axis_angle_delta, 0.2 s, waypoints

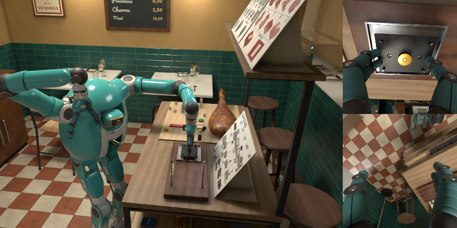R 301 -321 1194, 0 0 -100, 0 100 0, 126, tips 0 -75 146, 12 74 147, -12 74 147. L 548 160 953, 0 -1 -100, 48 -88 0, 88, tips 0 61 146, 12 -45 147, -12 -44 146. Base. Camera 1212 -988 1767, -51 75 -42, 82 57 1

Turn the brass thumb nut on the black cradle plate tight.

right position: 0.1 0.0 0.0; rotation: 0.99 0.12 0.10 0.2
left position: 0.5 -0.9 -0.1; rotation: 0.42 -0.91 0.06 0.2; gripper: 7.7; thumb: 0.0 0.0 0.0; index: 0.0 1.2 0.0; middle: 0.0 1.2 0.0
base: 0.0 0.0 0.0
